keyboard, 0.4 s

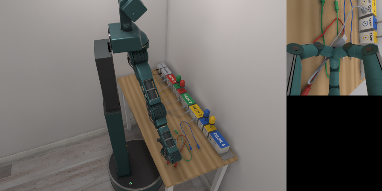R 159 1214 846, 40 56 73, 89 -42 -16, 0, tips 0 -10 137, 5 3 135, -9 5 137. Base. Camera 1287, -3 67 74, 100 4 0

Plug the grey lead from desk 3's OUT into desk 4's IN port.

> f8 s1 z8
